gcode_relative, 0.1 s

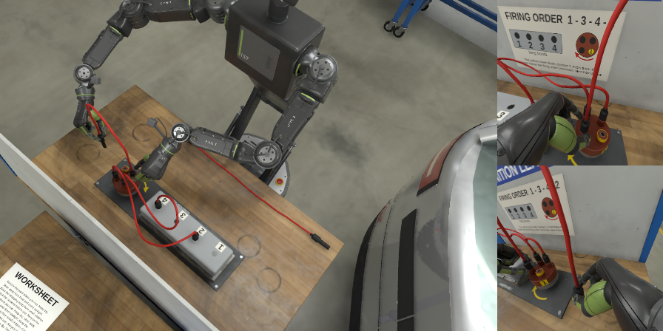R 582 -296 132, -5 70 -71, 100 9 1, 2, tips 15 34 123, 16 59 125, 7 45 63, -10 43 56, -22 42 51. L 603 -97 137, 39 -54 -75, -86 -51 -8, 18, tips 15 -24 124, 15 -70 126, 7 -44 71, -10 -41 63, -21 -39 56. Base. Camera 962 505 1369, -45 -23 -86, -62 77 12

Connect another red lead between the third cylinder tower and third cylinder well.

T1 G91 G1 X-10.8 Y7.8 Z13.1 A0.1 B0.0 C-2.1 S0.0
T1 M100 (thumb) 1.5 0.2 0.6
T2 G91 G1 X-10.6 Y9.7 Z11.0 A0.0 B0.0 C0.0 S17.5
T2 M100 (middle) 0.0 0.7 0.9
